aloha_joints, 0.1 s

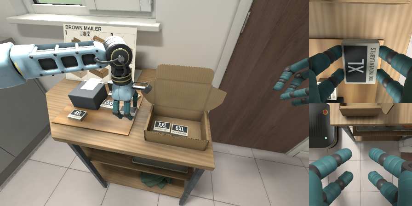R joints 138 58 -120 87 134 -93 28, 470 -267 237, 0 39 -92, 100 0 0, 21, tips 19 -19 131, 19 19 131, -19 19 131, -19 -19 131. L joints 115 47 -107 105 -74 87 -123, 459 184 91, 0 1 -100, -100 -2 0, 40, tips 19 28 130, 19 -28 131, -19 -28 131, -19 28 130. Torso joints 513. Base. Head 11 43. Camera 134 16 459, 72 15 -68, 20 -98 0
[2.003, 0.813, -1.873, 1.833, -1.289, 1.525, -2.153, 0.36, 0.019, 0.028, 0.130, 0.019, -0.028, 0.131, -0.019, -0.028, 0.131, -0.019, 0.028, 0.130, 2.415, 1.008, -2.091, 1.515, 2.341, -1.627, 0.492, 0.19, 0.019, -0.019, 0.131, 0.019, 0.019, 0.131, -0.019, 0.019, 0.131, -0.019, -0.019, 0.131, 0.513, 0.000, 0.000, 0.000, 0.201, 0.749]

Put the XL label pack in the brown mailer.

[1.985, 0.616, -1.832, 1.758, -1.249, 1.499, -2.048, 0.23, 0.019, 0.019, 0.128, 0.019, -0.013, 0.127, -0.019, -0.013, 0.127, -0.019, 0.013, 0.127, 2.415, 1.009, -2.091, 1.516, 2.342, -1.626, 0.492, 0.19, 0.019, -0.019, 0.131, 0.019, 0.019, 0.131, -0.019, 0.019, 0.131, -0.019, -0.019, 0.131, 0.514, 0.000, 0.000, 0.000, 0.201, 0.749]
